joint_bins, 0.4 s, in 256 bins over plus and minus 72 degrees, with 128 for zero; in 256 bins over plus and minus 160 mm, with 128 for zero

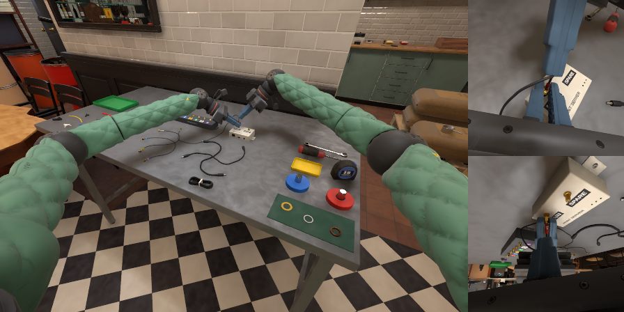R joints 85 4 -75 51 114 -77 -77, 951 227 87, -21 64 -74, -87 -46 -15, 0. L joints 75 49 -73 82 -58 56 -55, 945 242 47, 22 -79 -57, -96 -27 0, 8. Torso joints 570. Camera 151 29 464, 77 23 -59, 28 -96 0

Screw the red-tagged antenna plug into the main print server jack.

128 128 128 127 128 128 128 46 128 128 128 127 129 129 127 58 128
